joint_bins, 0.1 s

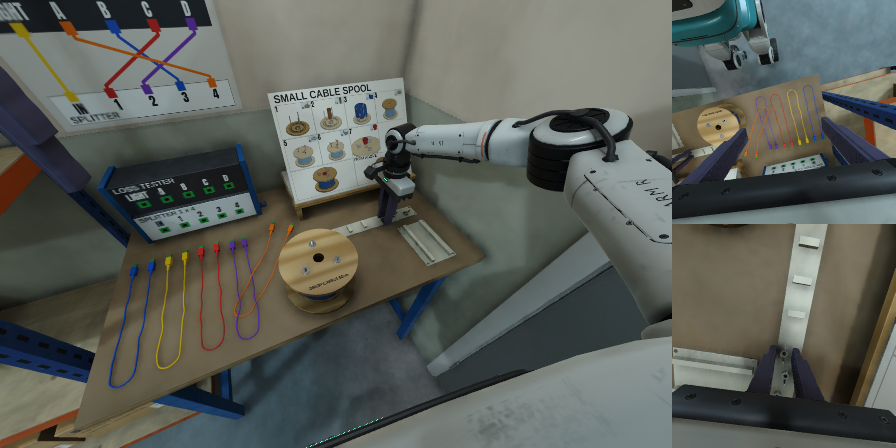R joints 93 32 -118 55 -72 70 -77, 596 -312 20, 0 0 -100, 99 12 0, 26. L joints 153 41 -120 96 -45 102 -133, 380 231 404, 0 0 -100, 0 100 0, 128. Torso joints 369. Base. Camera 147 -22 519, 67 -19 -72, -28 -96 0

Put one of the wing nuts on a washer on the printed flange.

128 128 128 128 128 128 128 1 128 128 128 128 128 128 128 255 128 128 128 128
